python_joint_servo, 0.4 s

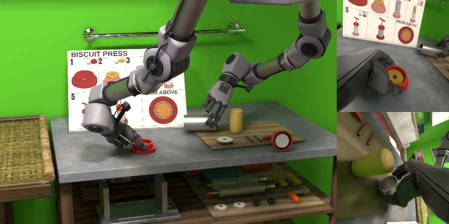R joints -5 31 66 -98 78 24, 355 -311 807, 44 23 -87, -45 89 1, 46, tips 14 18 124, 23 79 125, 5 79 125, -11 40 61, -27 38 55. L joints 26 -11 41 50 -65 -38, 454 -43 781, -47 -56 -68, -79 62 4, 61, tips 15 -8 125, 24 -81 125, 5 -87 125, -12 -41 57, -27 -39 52. Torso joints 570. Base. Camera -571 1296 1349, 55 -79 -27, -83 -56 -1
right.servo_j([-0.094, 0.544, 1.160, -1.713, 1.357, 0.413])
right.gripper.move(0.046)
right.move_thumb(0.014, 0.018, 0.124)
right.move_index(0.023, 0.079, 0.125)
right.move_middle(0.005, 0.079, 0.125)
right.move_ring(-0.011, 0.040, 0.061)
right.move_little(-0.027, 0.038, 0.055)
left.servo_j([0.454, -0.197, 0.712, 0.879, -1.133, -0.669])
left.gripper.move(0.061)
left.move_thumb(0.015, -0.008, 0.125)
left.move_index(0.024, -0.081, 0.125)
left.move_middle(0.005, -0.087, 0.125)
left.move_ring(-0.012, -0.041, 0.057)
left.move_little(-0.027, -0.039, 0.052)
torso.move(0.570)
base.move(0.000, 0.000, 0.000)

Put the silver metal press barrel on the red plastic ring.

right.servo_j([-0.075, 0.541, 1.222, -1.712, 1.401, 0.640])
right.gripper.move(0.032)
right.move_thumb(0.019, 0.059, 0.109)
right.move_index(0.022, 0.059, 0.122)
right.move_middle(0.005, 0.056, 0.118)
right.move_ring(-0.011, 0.041, 0.056)
right.move_little(-0.027, 0.038, 0.053)
left.servo_j([0.462, -0.195, 0.694, 0.885, -1.125, -0.678])
left.gripper.move(0.046)
left.move_thumb(0.018, -0.053, 0.113)
left.move_index(0.022, -0.058, 0.121)
left.move_middle(0.005, -0.064, 0.120)
left.move_ring(-0.012, -0.042, 0.056)
left.move_little(-0.028, -0.040, 0.051)
